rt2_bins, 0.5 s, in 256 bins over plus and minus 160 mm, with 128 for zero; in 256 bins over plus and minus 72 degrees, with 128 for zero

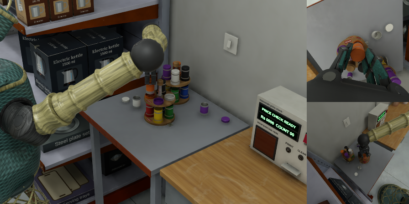R 724 -197 212, -1 1 -100, 69 72 0, 38. Base. Camera -626 -1546 1223, 61 60 -51, 70 -71 1

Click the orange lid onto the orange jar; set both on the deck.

0 128 128 110 128 128 128 146 128 128 128
